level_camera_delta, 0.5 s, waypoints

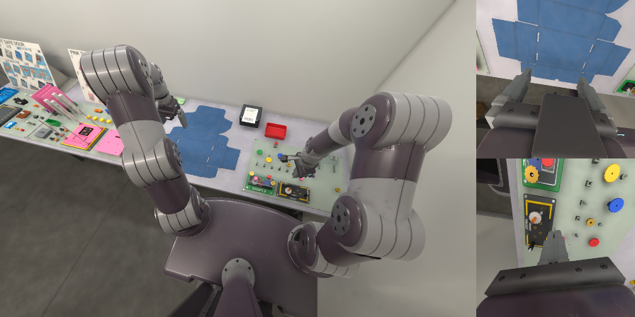R 261 654 291, 0 100 0, -10 0 100, 2. L -288 540 495, 0 100 0, 97 0 -24, 94. Base. Camera 753, 0 87 50, 100 0 0

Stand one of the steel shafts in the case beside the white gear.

R500529463499499500498 L500500501500500500500 B500500500
